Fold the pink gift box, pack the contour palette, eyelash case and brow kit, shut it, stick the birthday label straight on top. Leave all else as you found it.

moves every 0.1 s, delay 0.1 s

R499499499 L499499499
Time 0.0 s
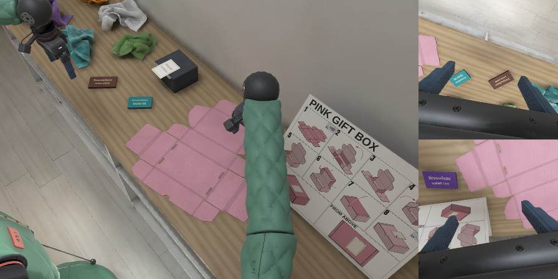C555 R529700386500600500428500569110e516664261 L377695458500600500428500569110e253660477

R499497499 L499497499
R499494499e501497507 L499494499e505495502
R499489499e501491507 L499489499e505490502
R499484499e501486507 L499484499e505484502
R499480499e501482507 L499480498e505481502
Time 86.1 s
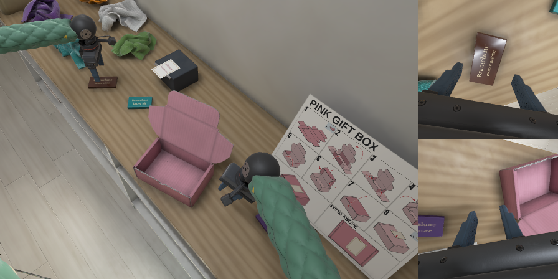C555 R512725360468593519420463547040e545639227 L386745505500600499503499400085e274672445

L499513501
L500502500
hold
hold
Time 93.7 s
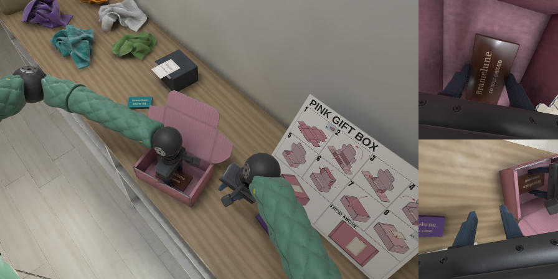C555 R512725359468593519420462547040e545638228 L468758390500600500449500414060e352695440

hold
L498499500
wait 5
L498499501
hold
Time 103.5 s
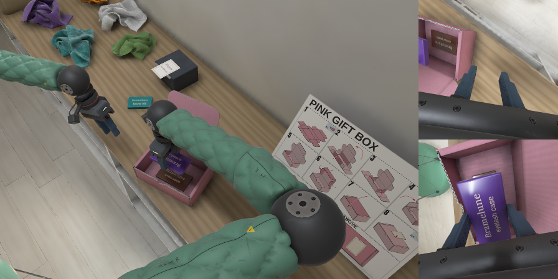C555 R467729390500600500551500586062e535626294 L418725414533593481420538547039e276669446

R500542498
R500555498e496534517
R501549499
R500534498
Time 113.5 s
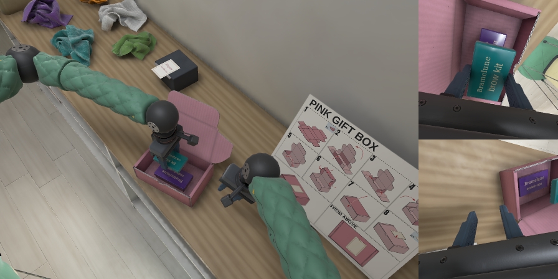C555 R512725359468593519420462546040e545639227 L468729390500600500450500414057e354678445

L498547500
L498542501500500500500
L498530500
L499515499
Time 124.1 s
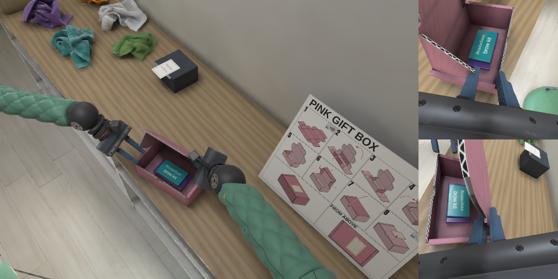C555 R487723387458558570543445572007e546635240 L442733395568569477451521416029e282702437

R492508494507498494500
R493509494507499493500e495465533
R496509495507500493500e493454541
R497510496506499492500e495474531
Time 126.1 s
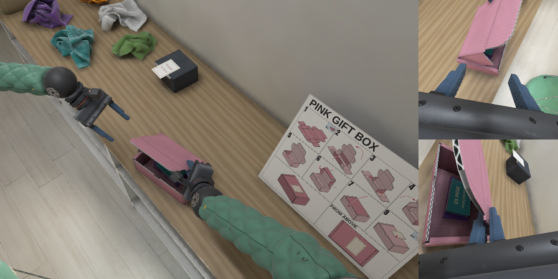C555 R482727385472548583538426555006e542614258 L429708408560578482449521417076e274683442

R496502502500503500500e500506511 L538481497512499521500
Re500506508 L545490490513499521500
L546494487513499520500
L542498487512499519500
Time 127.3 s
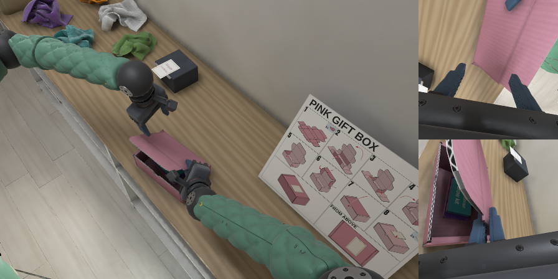C555 R481727386476547585540425553006e541614261 L459700404510599513440517422076e341668450

L506512485500503500500
L508515481500504499500
L506514482500504499500
L499516485
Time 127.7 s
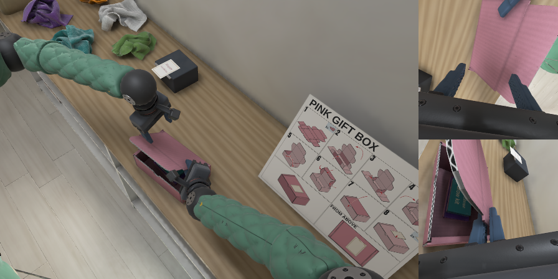C555 R481727386476547585540425553006e541614261 L462704400511599513437517424076e345670449

L493519488
L492520492
L494521495
L496523497
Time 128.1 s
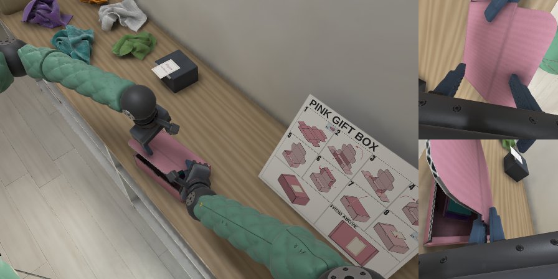C555 R481728386476547585540425553006e541614262 L461712394511599513436517425076e345675448

L496523498
L499521501
L502517504
R498496500500501502500 L504513507
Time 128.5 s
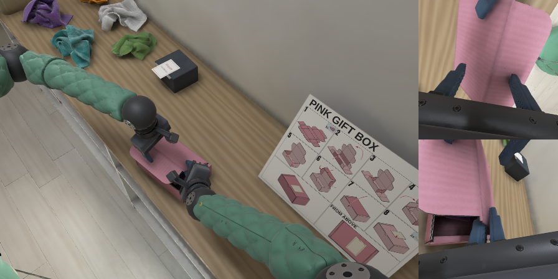C555 R481728386476548585539425553007e541613262 L460721394511599512436516425075e344679447

L505511508500500501494
L500506502494500506500
L495500496487500511500
L493496493485500512500
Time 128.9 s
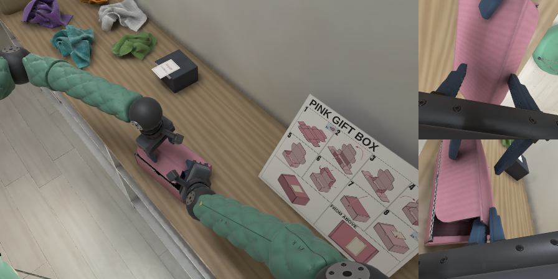C555 R482728386477548585541426553006e541613262 L462725395507599509435511425070e345681447

L493495493486500512500
L494496495490500508500
L496496497495499504500
hold
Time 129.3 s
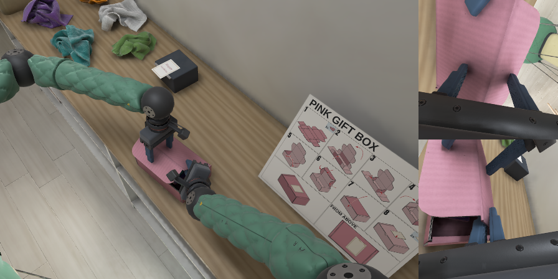C555 R481728386476548585541426553006e541613262 L459724393491599489435486425069e348682446

hold
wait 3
R497499500
hold
hold
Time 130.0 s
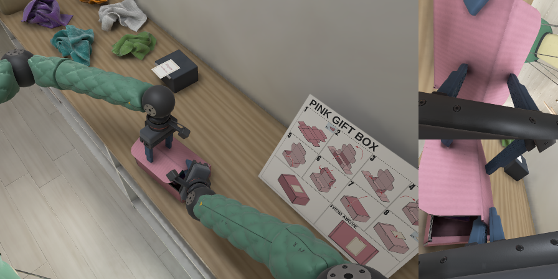C555 R481728386476547585541426553006e541613262 L459723393490599488436484425070e348683445

R497499500500500500538 L499499501500501500500
R498500498500500500540 L500499502499502500500
R505504489500504500540e506518486
R514506478500507500540e510526466 L499499501500501500500
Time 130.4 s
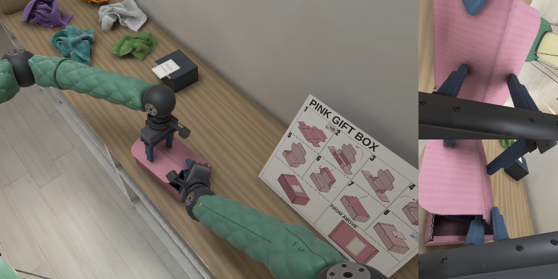C555 R481728386477547585541425553025e541613262 L459723393489599487435483426070e348682445

R526500472501506500520e511533444
R534491475e508535432
R540488485e504534439
R541491497e502528458
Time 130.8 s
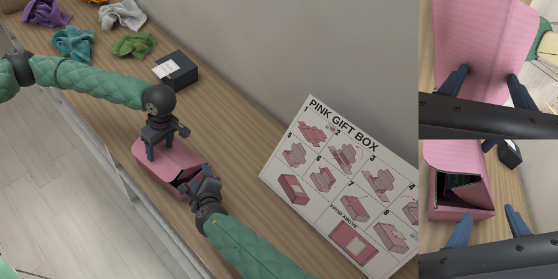C555 R493728376483547587544425549056e544623241 L459723393489599488434483427069e348682445

R536496516e502522492
R529502532499500500500e503518519
R521507541495501502500
R516509541490501505500
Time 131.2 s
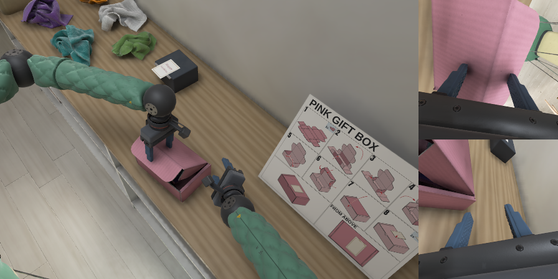C555 R508728384482548586545426550056e545631233 L459723393489599488434483427070e348682445

R509509539484501508500
R505511534479502509500
R498512533475502511500e480460587
R491514533473502512500e477475584
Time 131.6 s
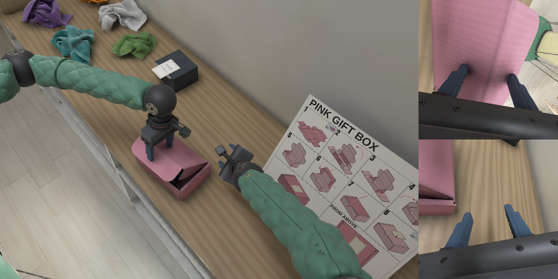C555 R513733400477565572554447565056e542618259 L459723393489599488434483427069e348682446

R483517531472502512500e474489583
R473518529471502512500e474503578
R466518525471502513500e478521568 L499499499
R462517522470502513500e483538558
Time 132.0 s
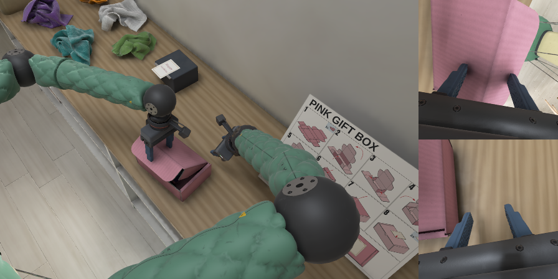C555 R504741413464583542562488578056e532609291 L459723393489599488434483427070e348682445

R462516519471503513500e485548551
R463514517473503512500e485554547
R472510513480502509500e487547535
R482505507488500506500e491537523
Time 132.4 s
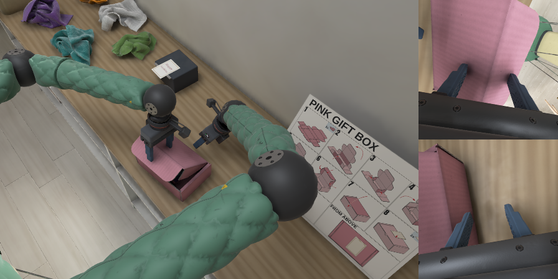C555 R490748421449586509563530572056e526623311 L459723393489599487434483427070e348682445

R492501502495500503500e495525513
Re497516508
R499498499500500500500
hold
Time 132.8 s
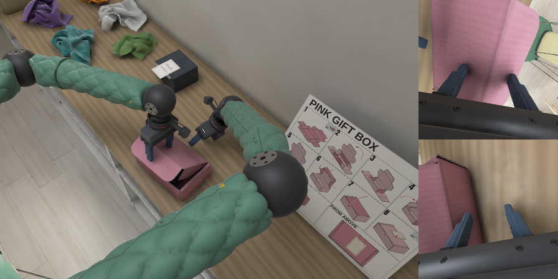C555 R487749423446584503562538569056e524630315 L459723393489599488434483427069e348682445

hold
hold
R500499499
R501499498
hold
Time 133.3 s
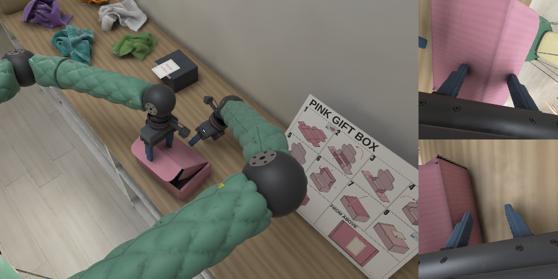C555 R487749423446584503562538569056e524630315 L459723393489599487434483427070e348682445

hold
hold
R496499497e499512503
R493499495500501500500e502515499 L500500500501500499500
R493499493e503516498 L502502504506500495500
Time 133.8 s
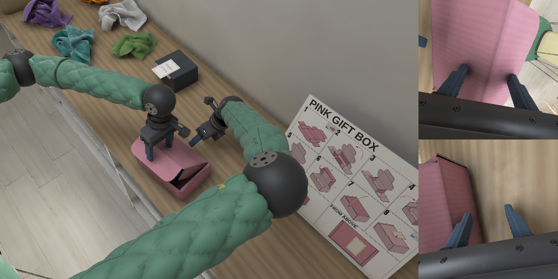C555 R487749422446584503562538569056e525631315 L459723393489599487434483427070e348682445

R494498494e502513498 L504505508510501491494
R495498496e500512501 L504506508511501490500
Re498512505 L503506506511500490488
R498498499 L502506504510500491500
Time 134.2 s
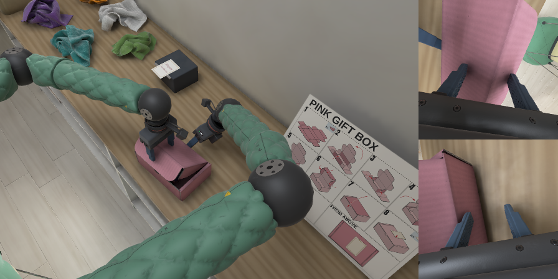C555 R484749420446584504562538568055e527633312 L461725396499600498433498426067e346682446

L502507503509500492490
L500508501509500492492
L498510498509500492500
L497511497510500491500
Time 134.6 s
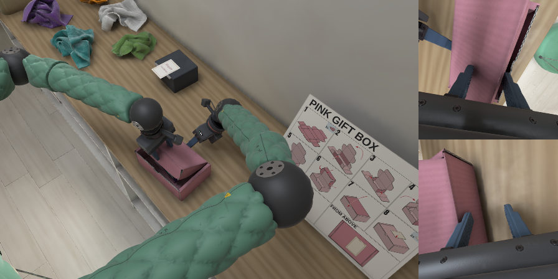C555 R484749420446584504563537568055e527633311 L461728397511599512433516427050e343682447

L497511497510500491500
L497511497510500491500
L498509498508500492500
L498506498506499495500
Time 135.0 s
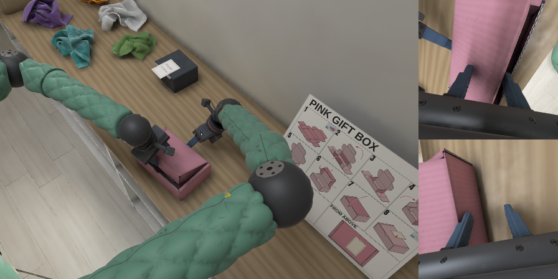C555 R485749420446584504563537568055e527633311 L460733396523594525436534431051e340685447

L499503499503499497500
hold
hold
L500500500501500500500
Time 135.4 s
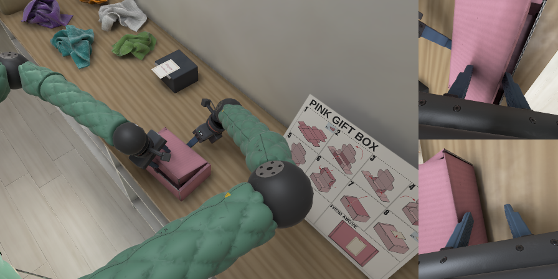C555 R484749420446584503562538568055e527633312 L460734395527592529438540432051e339686446

hold
L499500499500500500509
L495500495498501502500
L490500491495501505529
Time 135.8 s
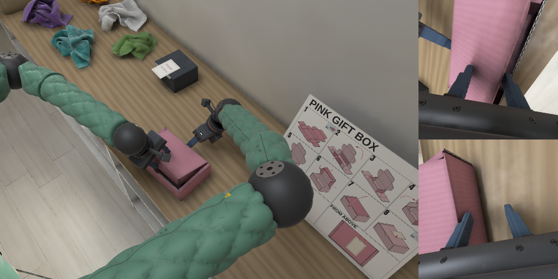C555 R484749420446584503562538568055e527633312 L460735395527592529438539432053e339686446

L489501491493501507500
R500496499 L491502492491500508500
R507487499e503514498 L493503492491500508500
R514477499e506510491 L493504492491500508500
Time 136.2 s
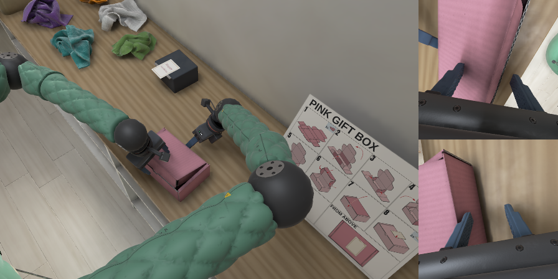C555 R484748420446584503562538569056e527633311 L456736392518597519434526430080e338686446

R519472494e507504488 L495506493490500509500
R518473489e506498488 L497508495490500510500
R518473485e506494487 L498508497491500509500
R516474484 L498507498492500507500
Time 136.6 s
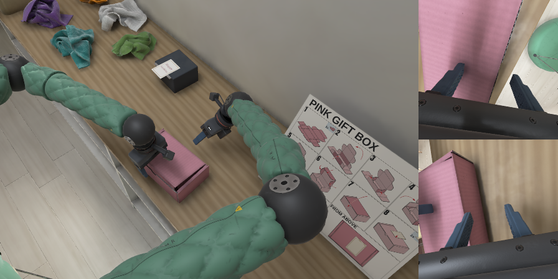C555 R492738417446584504563538568056e531631304 L454738390505600505432508427080e340688446

R515477484 L498507499495500504500
R513479486 L499505499
R509484490
R504491495 L499501499
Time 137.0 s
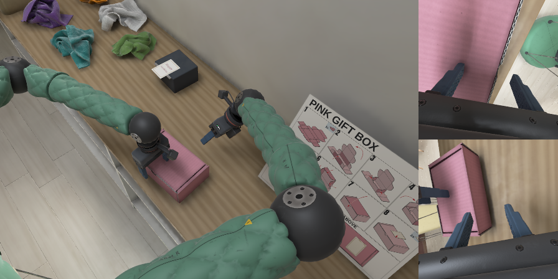C555 R499729411446584504562538568056e534625296 L454741390500600500432500427080e341689445

hold
hold
hold
hold
hold
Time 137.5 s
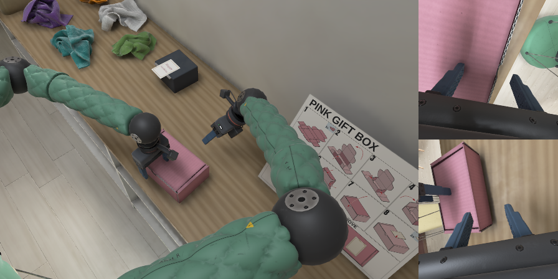C555 R499728410446584503562538568056e534625294 L454741390501600500432500427080e341690445

R499498499
R498497499
hold
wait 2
R497498495 L498481508500500501466
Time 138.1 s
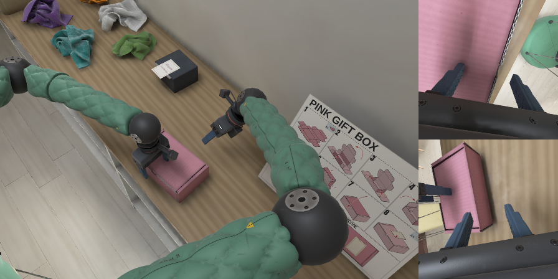C555 R499728410446584503562538568056e534624294 L454741390501600500432500427080e341690445

R495497491501499500460 L496464518500500500500
R495495488504494499460 L495464533503501496500
R494495488508487499460e502508498 L494480544506502494500
R494496489512480499460e503512497 L493489554507502492500
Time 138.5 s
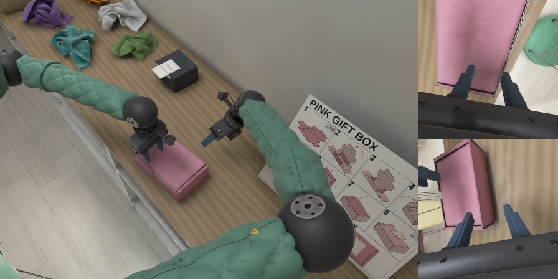C555 R498727407446584503558535573041e535624291 L453730400503600503431505428046e337684447

R494497489515476499469e504516496 L493493555507502492500
R495497489516474499500e504517496 L493494555508503491500
R495496488516474499500 L494495554508503491500
R495496488515474499500 L494494553508502492500
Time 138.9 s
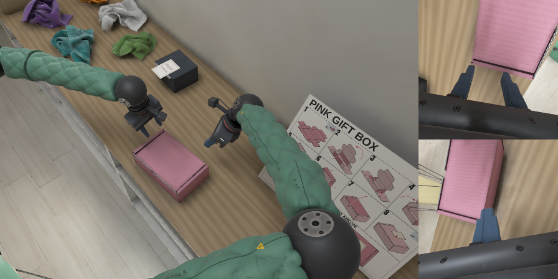C555 R496726403446584503529516594000e538626286 L451728422516598513430520432046e323679450

R495496488516473499500 L494494554508502492500
R495497488516474500500 L494494554508502491500
R496497489515475500500e503514496 L494495552508502491500e477495500
R495497488516474499500 L494494553508502491500
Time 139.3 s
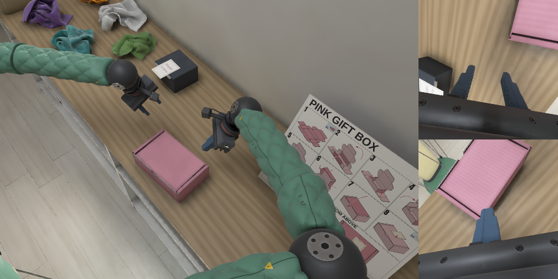C555 R494725398446584502492493599000e540632280 L449726445528593523431536437046e310676451

R495495489516474499500 L494493553508502492500
R495497488516474499500 L493494553508502492500
R496497488516474499500e502514496 L494493553508502491500
R496497488515474499500e501510498 L494493552508503491500
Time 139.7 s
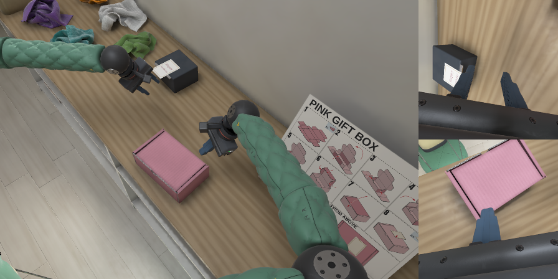C555 R493724393447585501456471585000e542635274 L446724468539586532434550444046e299674450

R495496489514476499500 L494493552508502492500
R497497493509485500500 L494495549506502494500
R499498497504494500500 L494495544505501495500
L496496530
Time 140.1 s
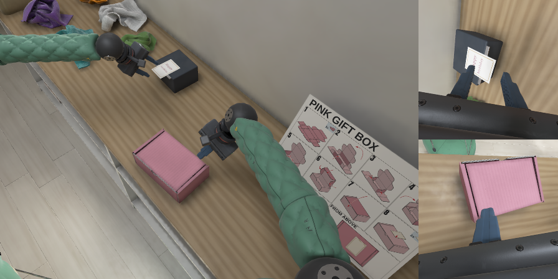C555 R491723390448585501435459564000e543638270 L444722490549579538439562451046e292674449

L498497513
L500496503501500499500
hold
hold
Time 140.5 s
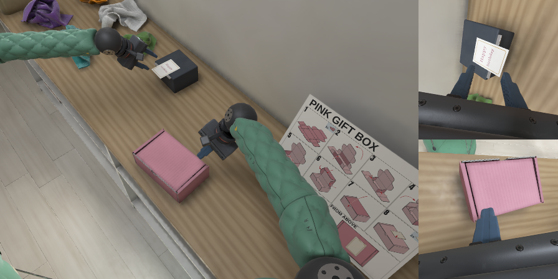C555 R491723390448585501434459563000e543638270 L443721496551577540440564452046e291674449

hold
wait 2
R501499498 L501499498
R501499498
L501498497
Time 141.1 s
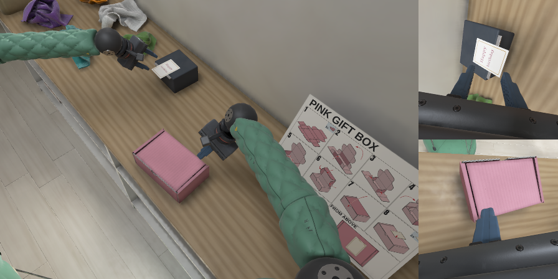C555 R491724390448585501434459563000e543638270 L443722496551576540440564452046e291674449

hold
hold
L500498499
L500506500
L501519500e512507499
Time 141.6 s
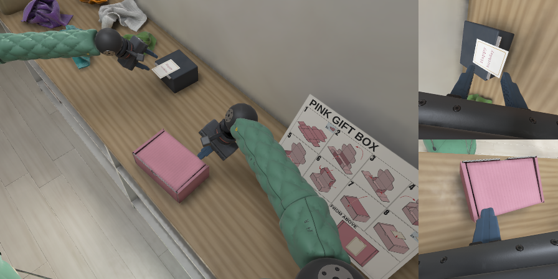C555 R491724390448585501434459563000e543638270 L444721496551576540440564452046e291674449

L503529501
R500499499 L505531501
L508530505
L515521511
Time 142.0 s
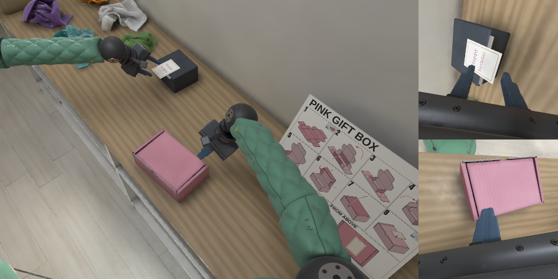C555 R491724390448585501434459564000e543637270 L445732497551577540440564452046e293677448

L516510511
L509497506
L503487501
L500486499
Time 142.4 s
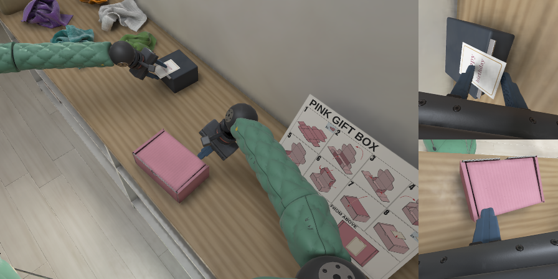C555 R492724390448585501434459563000e543637270 L450738501551577540440564452046e299680449

L501487499
L502489501
L503491502500500500488
L502494501
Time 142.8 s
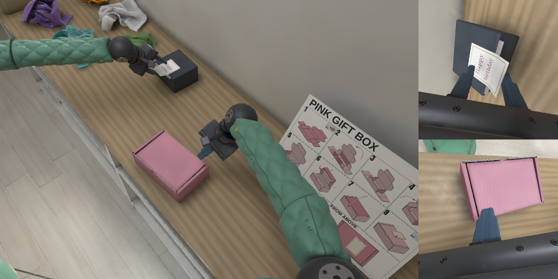C555 R491723390448585501434459563000e543637270 L451733501551576540440565452046e300679449

L500495499500500500477
L498497498
L497499497500500500465
L496501496
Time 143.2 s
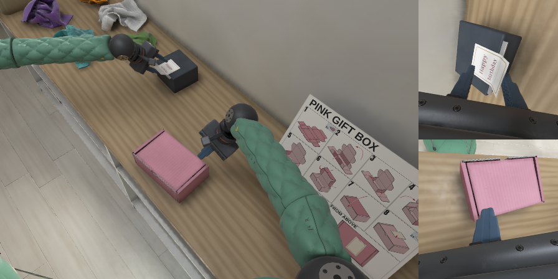C555 R492724390448585501434459563000e543637270 L451732502551577540440564452041e300678449

L496502495500500500481
L495503495
L497502497
hold
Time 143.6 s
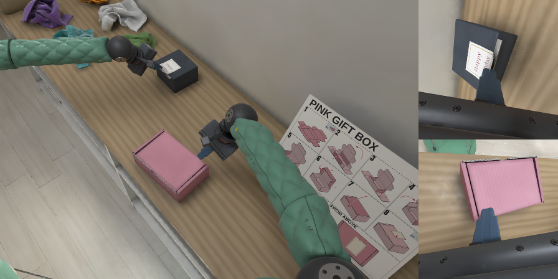C555 R491724390448585501434459563000e543637270 L449733501551577540440564452000e298679449

hold
hold
L501495498
L502489499
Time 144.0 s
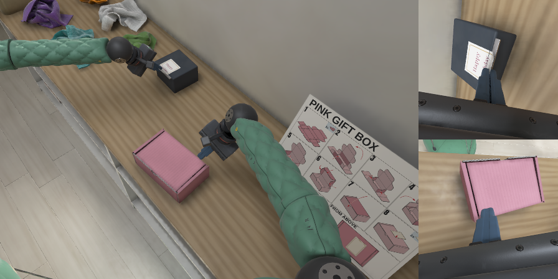C555 R492724390448585501434459563000e543637270 L449734500551577540440564452000e298679449

L504484501
L507482504
L509484505
L510488506
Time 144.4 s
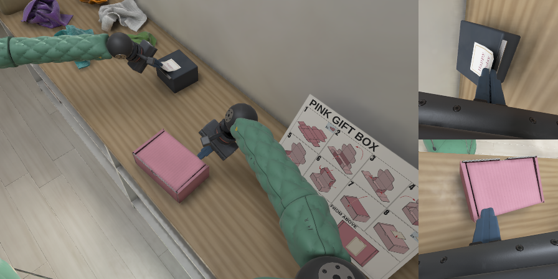C555 R491724390448585501434459563000e543637270 L451729501551577539440564452000e299677449

L509482502
L510464495
L510459479e514485505
L510473459e512493503
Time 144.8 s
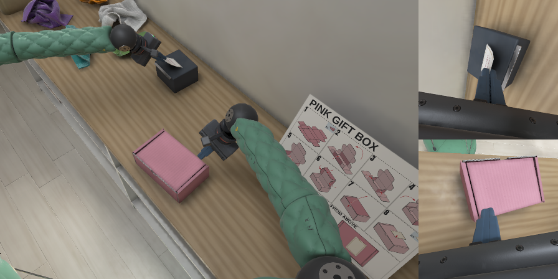C555 R492724390448585501434459563000e543637270 L455721503551577539440564452000e303674451

L509489446
L508498442500499500500
L508500442500498500500
L508502443500497500500
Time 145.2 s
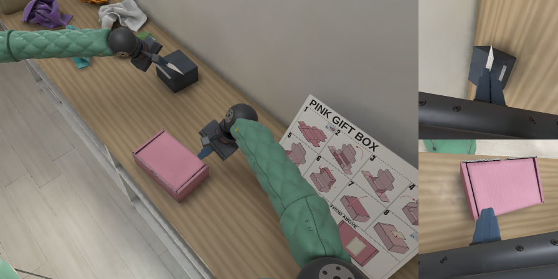C555 R492723390448585501434459563000e543637270 L459714483551576540440564452000e304673451

L507501443500497500500
L506501442500497500500
L507501442500498500500
L507501442500498501500e527510498
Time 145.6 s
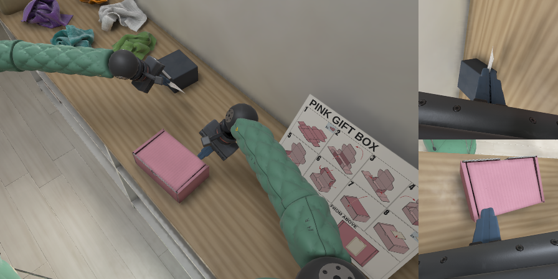C555 R492724390448585501434459563000e543638270 L462715459549576542443565450000e309677451

L507501443500498501500e529509498
L507501444500497500500e530510497
L507501442500497500500
L507500442500497500500
